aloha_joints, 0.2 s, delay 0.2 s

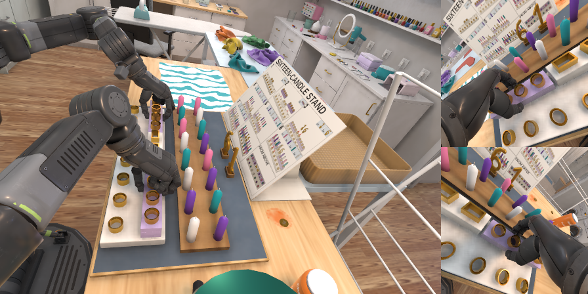R joints 109 41 -90 114 -110 86 -108, 493 -134 63, -8 -5 -100, 100 1 -8, 35, tips 15 21 124, 24 71 126, 6 71 126, -10 43 56, -22 42 51. L joints 106 48 -87 120 65 -84 74, 491 158 65, 0 -1 -100, -100 -2 0, 35, tips 15 -21 124, 24 -71 126, 7 -71 125, -10 -43 56, -22 -42 51. Torso joints 214. Base. Camera 492 -510 508, 26 74 -62, 96 -17 20
[1.854, 0.843, -1.515, 2.094, 1.136, -1.467, 1.285, 0.36, 0.015, -0.021, 0.124, 0.024, -0.071, 0.126, 0.007, -0.071, 0.125, -0.010, -0.043, 0.056, -0.022, -0.042, 0.051, 1.900, 0.721, -1.562, 1.998, -1.923, 1.506, -1.885, 0.37, 0.015, 0.021, 0.124, 0.024, 0.071, 0.126, 0.006, 0.071, 0.126, -0.010, 0.043, 0.056, -0.022, 0.042, 0.051, 0.214, 0.000, 0.000, 0.000]

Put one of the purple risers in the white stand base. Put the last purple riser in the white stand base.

[1.857, 0.842, -1.512, 2.090, 1.141, -1.470, 1.282, 0.42, 0.015, -0.018, 0.124, 0.024, -0.073, 0.126, 0.007, -0.074, 0.125, -0.011, -0.043, 0.056, -0.022, -0.042, 0.051, 1.903, 0.720, -1.561, 1.996, -1.918, 1.510, -1.887, 0.42, 0.015, 0.018, 0.125, 0.024, 0.074, 0.126, 0.006, 0.074, 0.126, -0.010, 0.043, 0.056, -0.021, 0.041, 0.052, 0.214, 0.000, 0.000, -0.001]
